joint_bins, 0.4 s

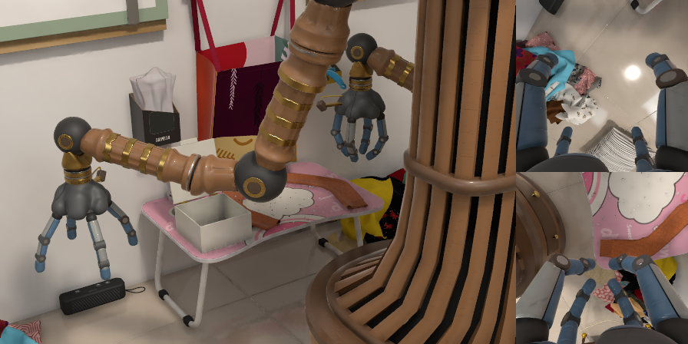R joints 71 20 -96 119 21 -115 94, 497 -155 427, 0 0 -100, 51 -86 0, 41, tips 0 -30 179, 30 0 179, 0 30 179, -31 0 179. L joints 26 16 19 89 -5 -104 45, 511 612 349, 0 0 -100, 0 -100 0, 195, tips 0 110 179, 110 0 179, 0 -110 179, -110 0 179. Torso joints 15. Base. Camera -1020 1072 1197, 79 -47 -39, -52 -85 -2

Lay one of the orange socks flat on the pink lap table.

136 127 116 104 122 154 121 54 128 128 128 128 128 128 128 128 128 128 128 128 128 128 128 128 128 128 128 255 128 128 128 128 128 128 128 128 128 128 128 128 128 128 128 128
